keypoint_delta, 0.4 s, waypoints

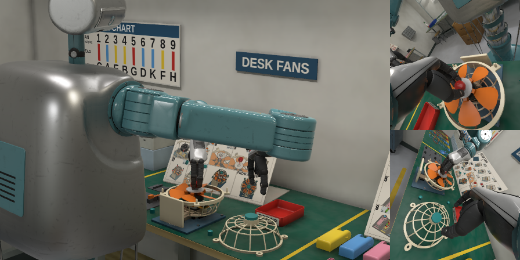R 177 510 1495, 0 100 0, -26 0 97, 44, tips 15 6 124, 16 87 125, 6 44 74. L 9 565 1671, 0 100 -1, -11 1 99, 18, tips 14 -26 124, 24 -60 126, 6 -57 125. Base. Camera 1478, 0 23 97, 100 -1 0

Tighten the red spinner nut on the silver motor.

R500500500501500495498500504t500500500m500500500 L500500500498500507500501496t500503500i500497500m500498500 B500500500
